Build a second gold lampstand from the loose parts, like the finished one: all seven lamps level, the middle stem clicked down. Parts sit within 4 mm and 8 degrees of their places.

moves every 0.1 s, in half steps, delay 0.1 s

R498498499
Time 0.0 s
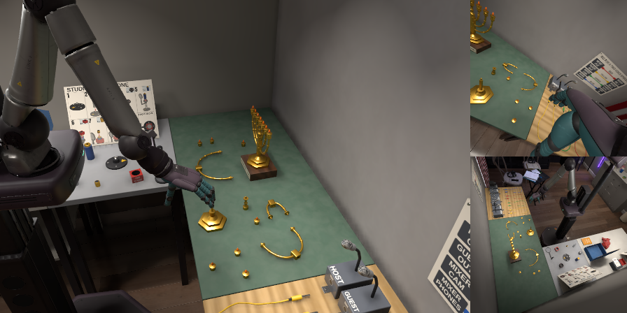C536 R468671436500600500599500514096t515488623i521606624m504606625r487607622l472604602e403542449

Rm500498500
Ri498500500m500481499r500489501l500498501
Ri496500500m500456485r500458494l502476507
Ri495500500m502445462r502437467l506446496
Rm502458456r503449447l507439468
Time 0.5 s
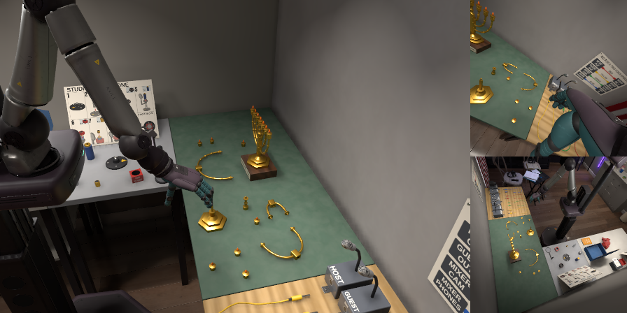C536 R468671436500600500599500514092t515488623i519606624m504584623r487591622l472598605e403542449

Ri498500500m502482469r502476456l505461455
Rr501496479l501489465
Rm500499494l500501483
Rm500500495r500500498
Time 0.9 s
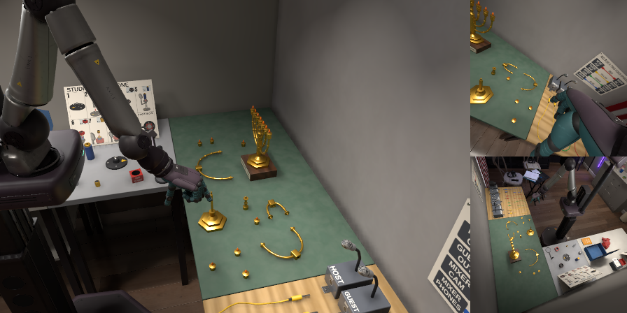C536 R468671436500600500599500514072t515488623i516605624m506544579r490539571l479538566e403542449

Rr500501496l501500497 B503502501
B511508504
Rr500500498 B522517507
Rr500500499 B533525510
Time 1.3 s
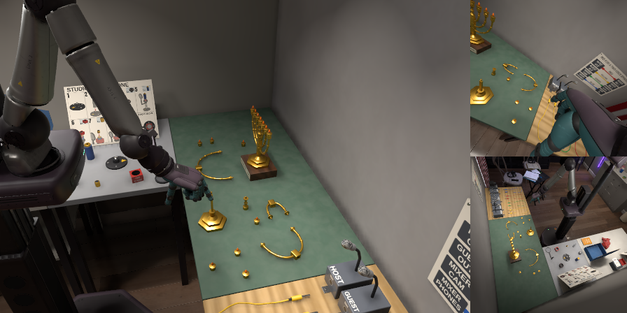C536 R469671438500600500599500514072t515488623i516605624m506544574r490540567l479539560e405542451

B541531513
B546535515
B548537516
B547536516
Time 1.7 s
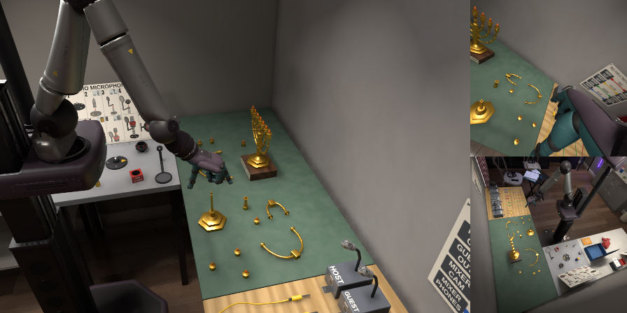C536 R485671458500600500598500518072t515488623i516605624m506544574r490540566l479539560e420542468

B544534515
B538529512
B530523510
B520515507
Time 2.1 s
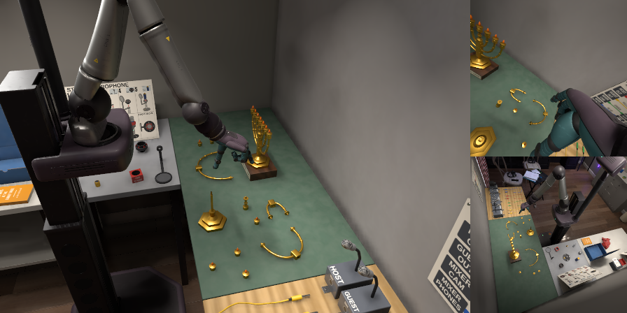C536 R501671482500600499597501522072t515488623i516605624m506544574r490540566l479539560e435542488

B509507503
hold
hold
hold
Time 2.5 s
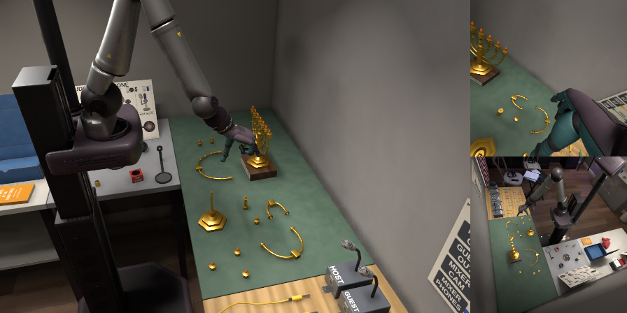C536 R505671488500600500597500524072t515488623i516605624m506544574r490540566l479539560e439542494

hold
hold
hold
hold
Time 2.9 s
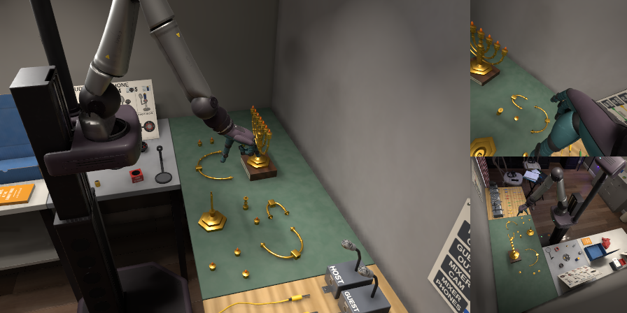C536 R505671488500600500597500524072t515488623i516605624m506544574r490540566l479539560e440542494

R495504504500496500500t500503501i500497501
R493510514502490501500t500512501i500489501
R485522528504482500500i500489501
R480530539506474501500t500513500i500487500
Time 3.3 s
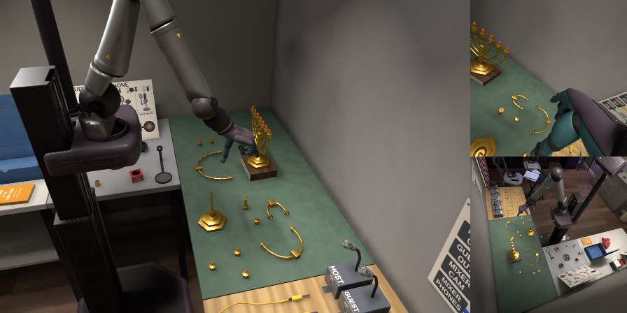C536 R505672489499600500597501526066t515492624i516601625m506544574r490540566l479539560e440543494

R475542552508466502500t500511500i500487500
R472548562507460504500t500513500i500487500
R472554569509456505500t500514500i500487500
R470554572509454505500t500506500i500495500l500500499
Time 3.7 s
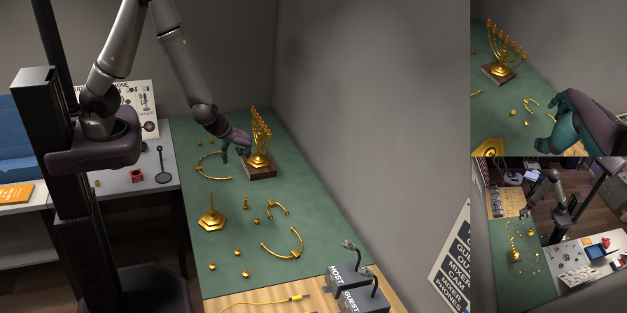C536 R501678497498600503591501542041t515508624i516584625m506544574r490540566l479539560e447546495

R468554571509454505500t501517498i501484498m500500498r500500498l500500498
R468554571509454505500t500502500i500498500m501500500r500500499l500500499
R468554571508454506500t500498500r500500501l500500501
R470556572508454506500t500496501i499505501m500500501r500500501l500500501
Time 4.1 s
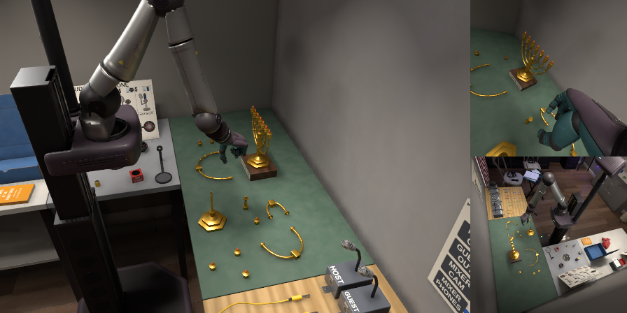C536 R496687510494600506576501565019t516523624i516570624m506544573r490540565l479539558e456553497

R468556571507454508500
R470556572507454508500t500501500
R470554572507454508500
R470554572506454510500
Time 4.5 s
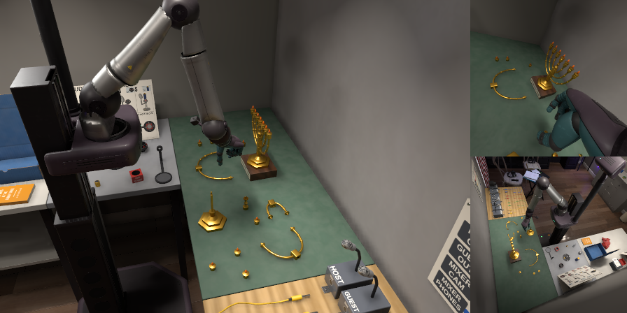C536 R491697522487599508556501583026t515518625i515575625m506544574r490540566l479539560e465561500

R470554572504454509500
R470554572504454509500
R470556572503454508500
R470556572503454508500
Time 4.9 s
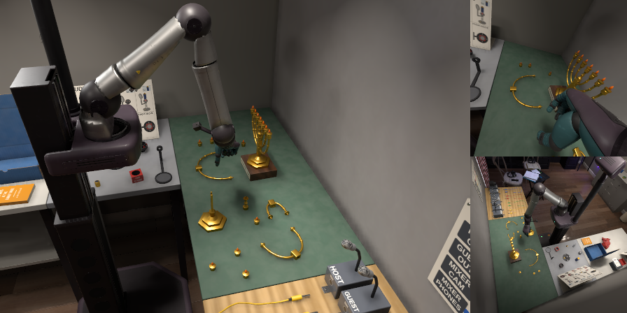C536 R486706535480598506531500595026t515518624i515575625m506544574r490540566l479539560e471571506

R469554574502454510500
R470554572502454510500
R470554572502454510500
R470556572500454509500
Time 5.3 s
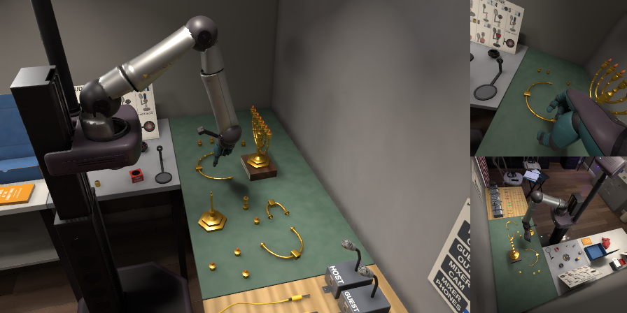C536 R481716547473596501504500600026t515518624i515575625m506544574r490540566l479539560e475582517

R469556574500456509500
R469556574499456511500
R468554571497454510500
R466550570498454508500
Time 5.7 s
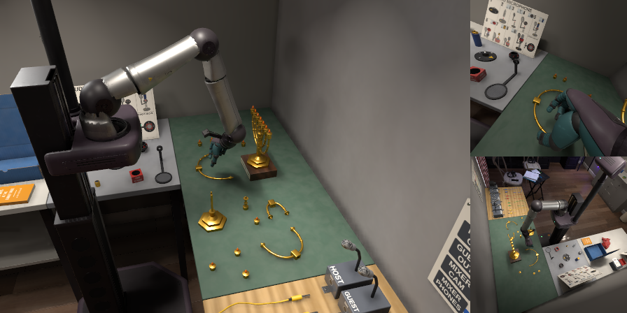C536 R476726559469595493478500598026t515518624i515575625m506544574r490540566l479539560e475595530

R463546567496454507500
R459540562496454507500
R456534556495454509500
R454528550495456509500
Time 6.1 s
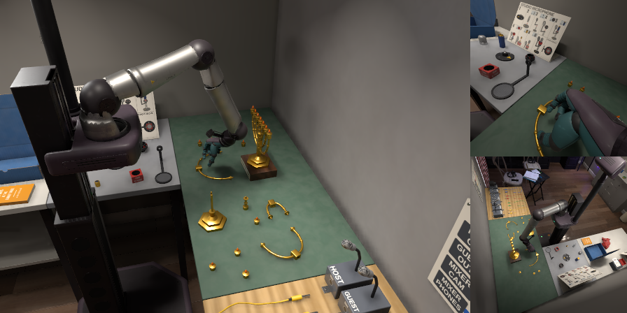C536 R470734571467593482452500588026t515518624i515575625m506544574r490540566l479539560e470607543

R455522544496460507500
R458518537495464504500
R467514528495472504500
R477508519496480503500
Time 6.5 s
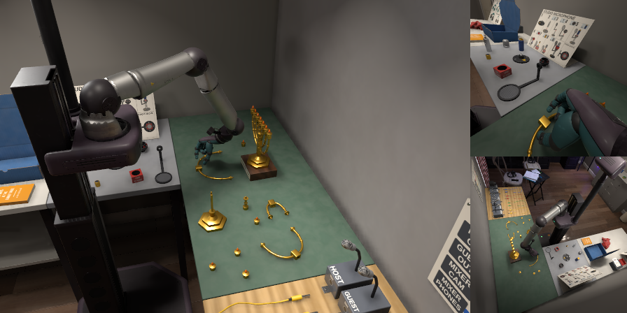C536 R463738579469591472432500574026t515518624i515575625m506544574r490540566l479539560e463616552

R486504509499488502500
hold
hold
hold
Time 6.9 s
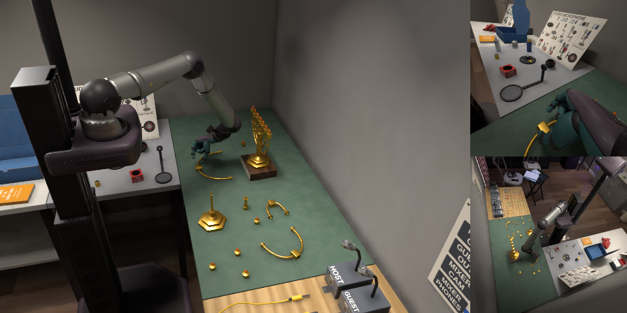C536 R460739581470590467426500567026t515518624i515575625m506544574r490540566l479539560e460620555

hold
hold
R497498496
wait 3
R499512497
R501528498
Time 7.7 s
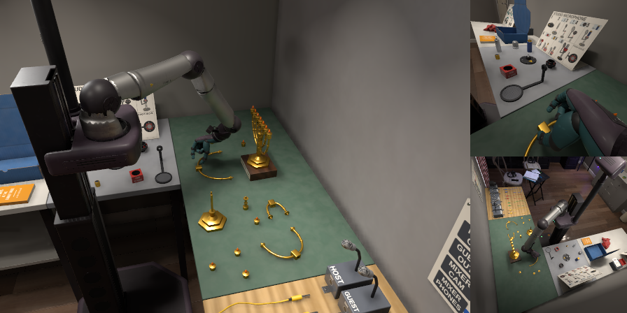C536 R460740581470590468426500567026t515518624i515575625m506544574r490540566l479539560e460620555

R501550498
R503560499e503564490
R501554498e504558488
R500540500501502498500
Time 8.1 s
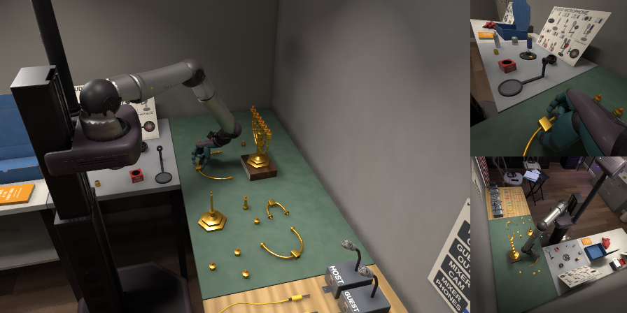C536 R460748581470590467426500567026t515518624i515575625m506544574r490540566l479539560e461627555

hold
hold
hold
R499500497t500505500i500495500
hold
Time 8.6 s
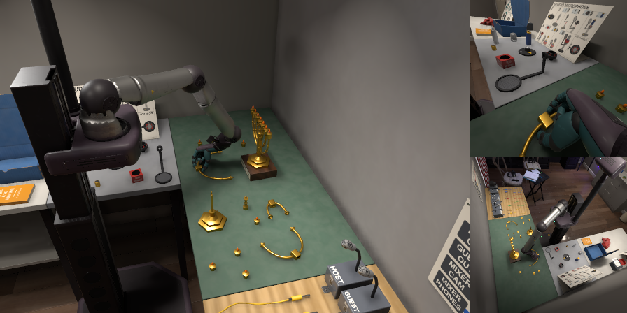C536 R460752582471590468426500567026t515518624i515575625m506544574r490540566l479539560e461632554

Ri500495500
Rt500504500i500495500
Rt499504500i499495500
Rt499504500i499495500
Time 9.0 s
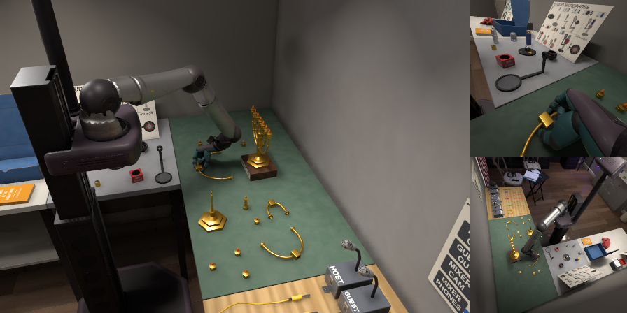C536 R460752581471590468426500568019t516522624i515570626m506544574r490540566l479539560e461632553

Rt499505500i500500499
Rt500502499i501497499
Rt501516495i503483495m500500499r500501498l500500499
Rt503530489i505469488m500500497r500500497l501500497
Rt504539483i507461481r500500497
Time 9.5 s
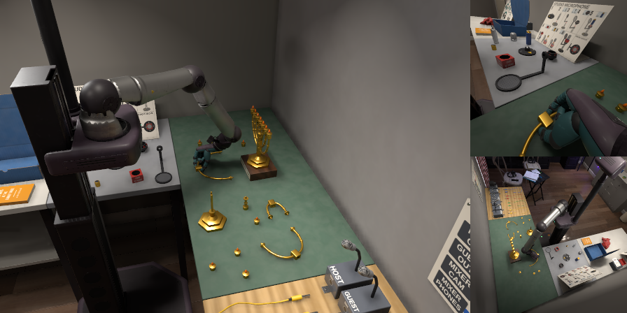C536 R460752581471590468426500568014t516526624i515566625m506544574r490540565l478539559e461632554

R499494497m500500497r500500497l501501497
R499490497t504538483i506464482m500500497r500500497l501500498
R498486499m500500497r500500497l500500498
R498484499m500500497r500500497l500500498
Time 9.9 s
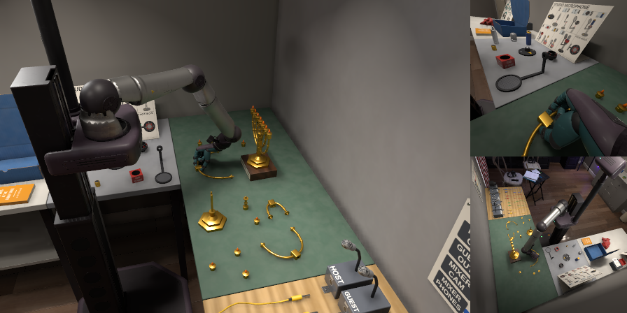C536 R460751581471590468426500568012t515527624i515565625m506544570r490540561l479540555e461632554

R498484499
R499482497m500500497r500501497l500501498
R499478497
R499470497t506538483m500500497l500501498
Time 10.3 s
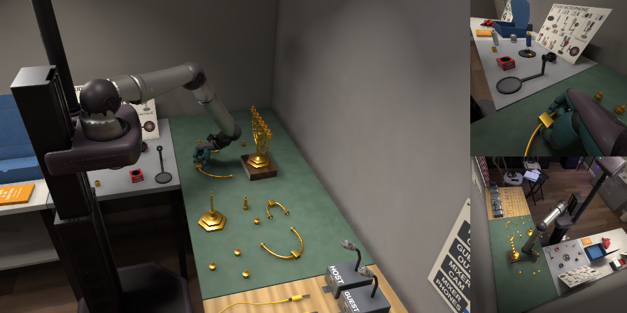C536 R460749581470590468426500568012t514527624i515565625m506544566r490541558l479540553e461630554

R500466500m500500497r499501499
R499466497
R500474500
R499484497m500501499r500501499l500501499
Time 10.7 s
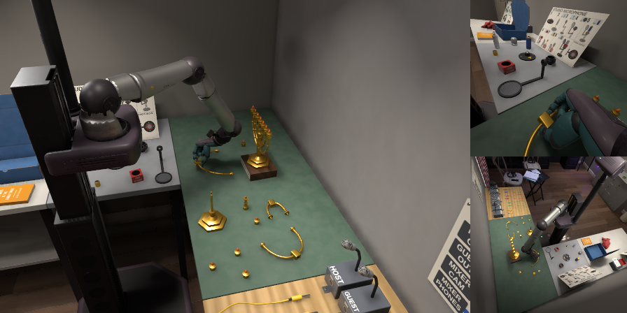C536 R460744581470590468426500568012t514527624i515564625m507544563r490541557l478541552e461625554

hold
hold
hold
R497492496
R498484495501502498500
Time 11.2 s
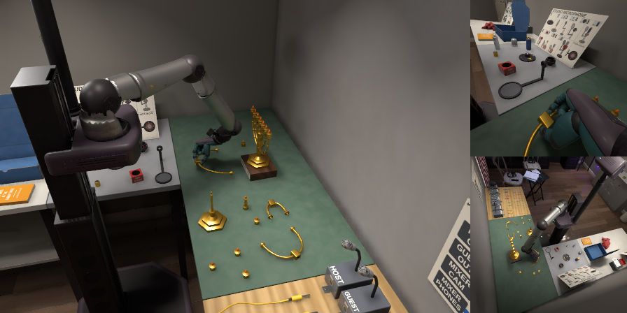C536 R460743581470590468426500568013t514527624i515564625m507545562r490542556l478542551e461623555

R499478488503508495500
R502472483502516492500
R503470472502526487500
R505470464504532484500t507538483r500501500
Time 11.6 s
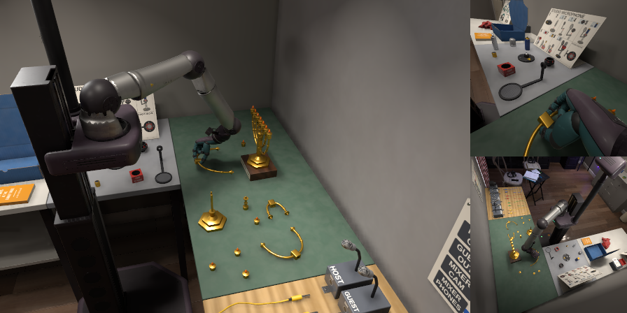C536 R460740580471591469429501570013t514527624i515564625m507545562r490542556l478542551e461618554

R506472458504538479500e524422463
R507474456503542477500
R506476454501544476500
R507478452500544478500
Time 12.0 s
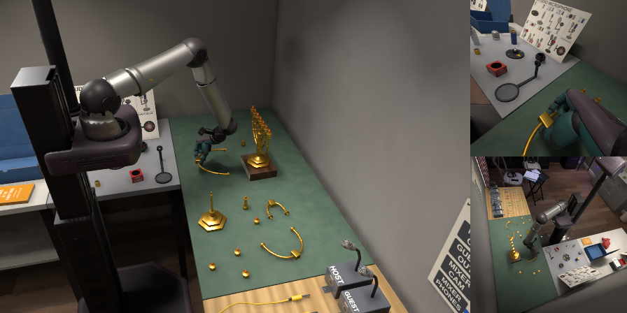C536 R462736574475594477446506584013t516527624i515564625m507545562r490543556l478542551e465605549

R507478452498544477500
R506478454498544479500
R506478454496544478500
R506478454493544478500
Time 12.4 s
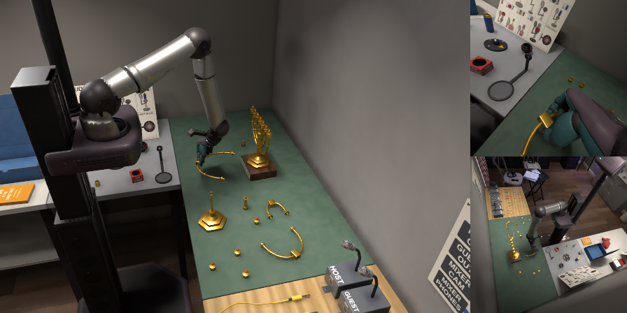C536 R464733567482597482470512595013t516527624i515564625m507545562r490543556l478542551e469595539

R508478454491542478500
R505480455490542479500e502464470
R503480454489542481500e471464521
R505480455488544480500e443466563
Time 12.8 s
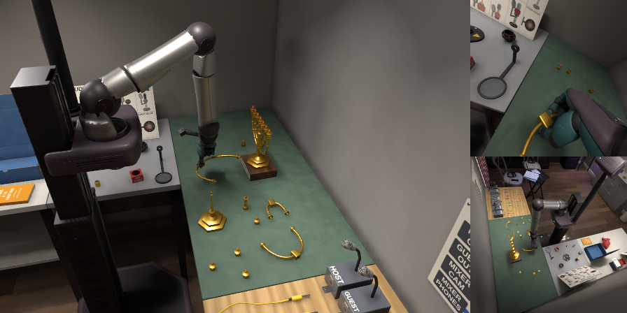C536 R465730560490598482497518598013t517527624i515564625m507545562r490543556l478542551e473588529

R509480457486544479500e430470579
R511478456485544481500e423474580
R514478455485544481500e422480577
R513478457484546483500
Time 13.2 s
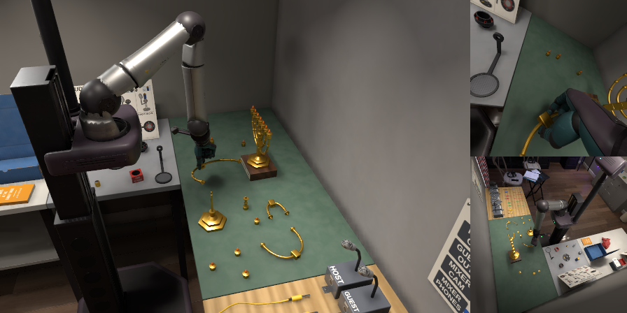C536 R466727553495597477523524594013t517527624i515564625m507545562r490543556l478542551e463582539

R510478458484546483500
R510478458481546484500
R510480458480544485500
R510480458480544487500
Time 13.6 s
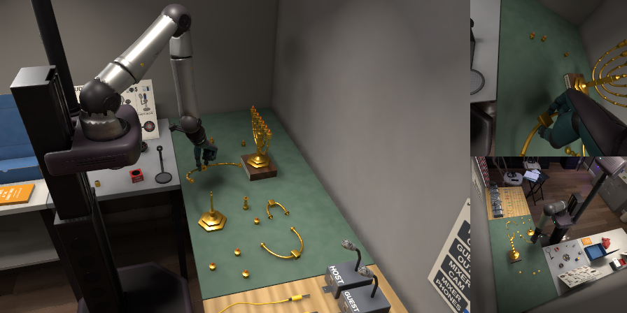C536 R468724545496595469549529582013t517527624i515564625m507545562r490543556l478542551e451580550

R512480459479544489500
R512480459478544491500
R510480458478544491500
R510482458479544494500
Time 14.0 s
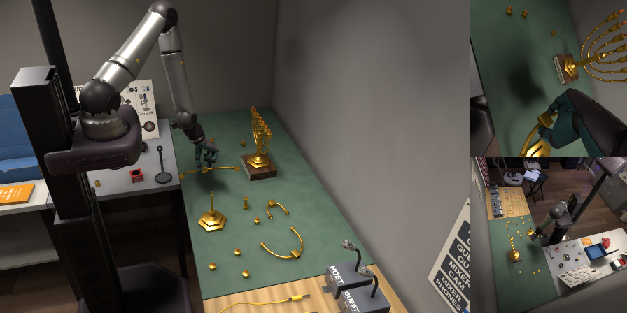C536 R470721538493591459570534563013t517527624i515564625m507545562r490543556l478542551e440579557

R512482459478544495500
R513482457477544497500
R513482457477544497500
R513480457476546499500t503538483
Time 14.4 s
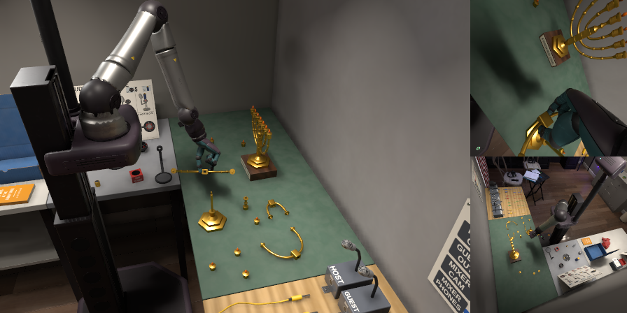C536 R472718531484586451584538538013t517527624i515564625m507545562r490543556l478542551e431581562

R513480457478544500500
R513482457477544502500e494522512
R514482455478544504500e507522508
R515482454477544506500e515526506
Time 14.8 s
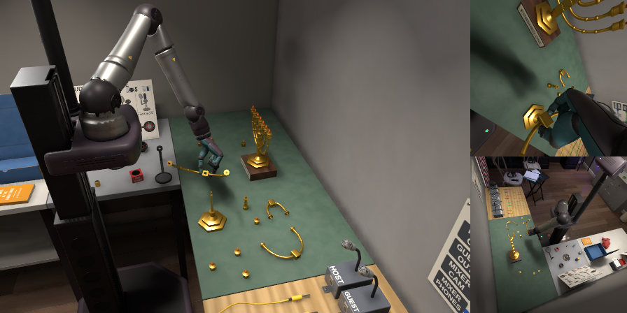C536 R474715523470579447591541510012t517527624i515564625m507545562r490543556l478542551e427584566

R515482454478544507500e523528503
R515482454479544510500e531528500
R515482454479544510500e540528496
R513482453480544512500e547530492
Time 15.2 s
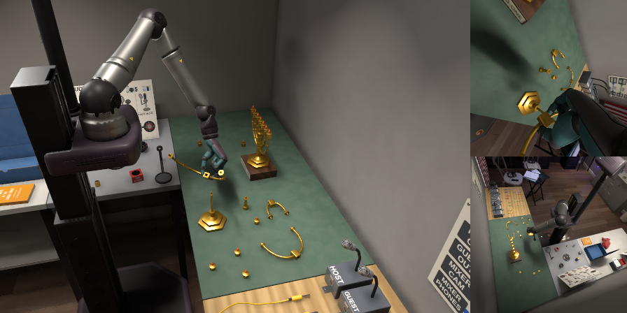C536 R476712516453571447588544481012t517527624i515564625m507545562r490543556l478542551e431588566

R513482453480544512500
R514482451482544513500
R514482451484544514500t502538483
R514482451485544517500
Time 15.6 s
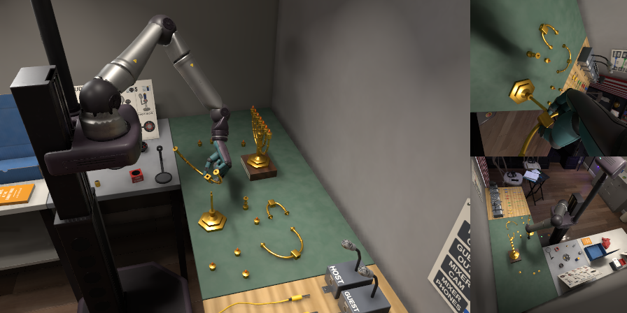C536 R478709509436561454576546454012t517527624i515564625m507545562r490543556l478542551e439593565

R513484453486544518500
R512488455486544518500
R509496460488544519500
R507506465488544519500
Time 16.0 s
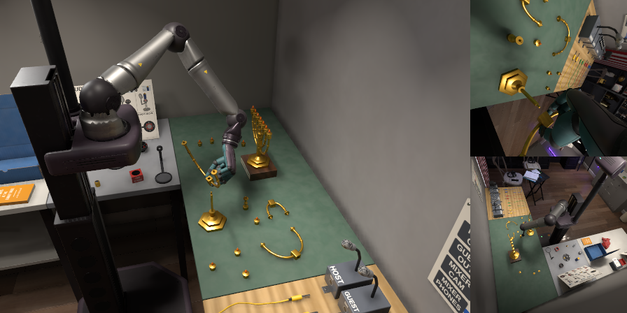C536 R479706502420551468557547433012t516527624i515565625m507545562r490543556l478542551e451598559

R506514476491540518500
R502518483494536517500
R500518491495528513500
R498514495497520510500
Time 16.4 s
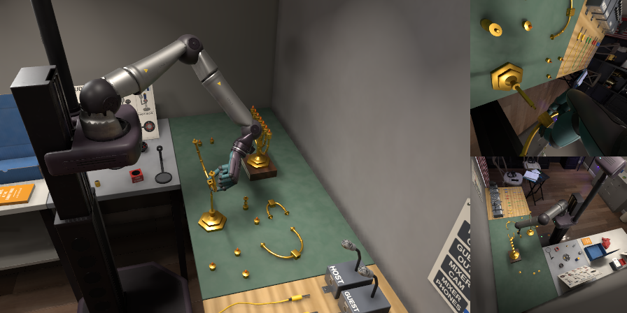C536 R480707498410540486534547419012t516527624i515565625m507545562r490543556l478542551e462606552

R499508497499512506500
hold
R499500497
hold
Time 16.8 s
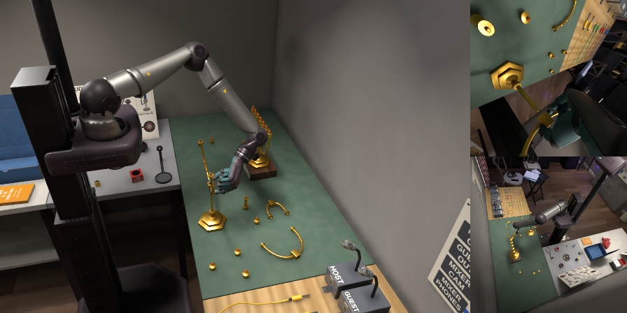C536 R480709498407536494524548415012t516527624i515565625m507545562r490543556l478542551e466610549

hold
hold
R499502497501500507500
R499506497503500513500
R501508498502500517500
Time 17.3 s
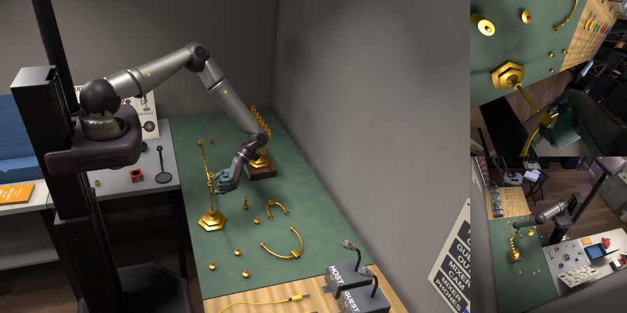C536 R480709498406534494523548415012t516527624i515565625m507545562r490543556l478542551e466610548

R501508498502500517500
R498506499503500513500
hold
R499500497501500503500
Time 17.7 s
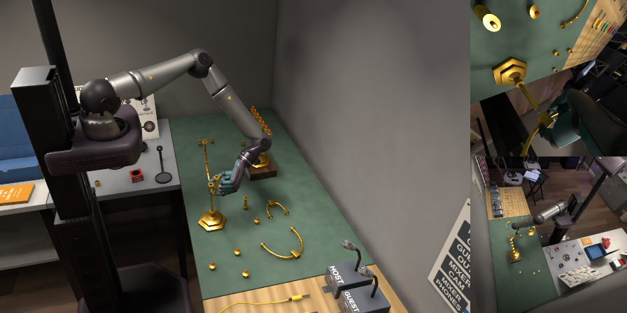C536 R480710498404526494518551416012t516527624i515565625m507545562r490543556l478542551e469615546

R499498497
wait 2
R499498497501500498500
R498498499500498496500
R498500499
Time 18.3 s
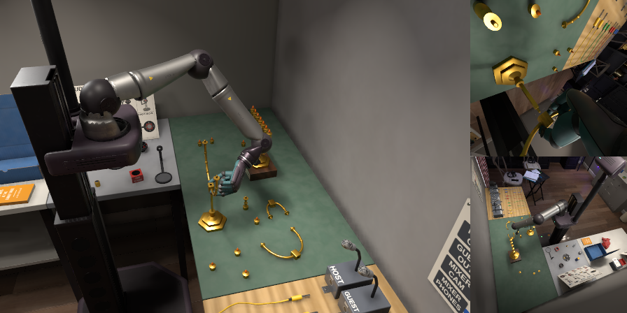C536 R480711498403525494518551416012t516527624i515565625m507545562r490543556l478542551e469615545

R498504499500498496500
R499508497
R499510497
R499510497t502537483
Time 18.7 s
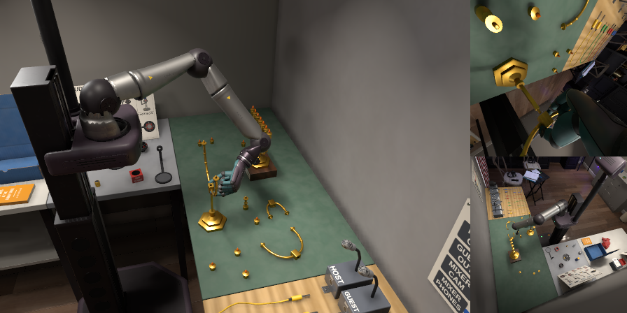C536 R480711498404527493520551416012t516527624i515565625m507545562r490543556l478542551e469615546

R499510497
R499510497
R499512497
R498512499
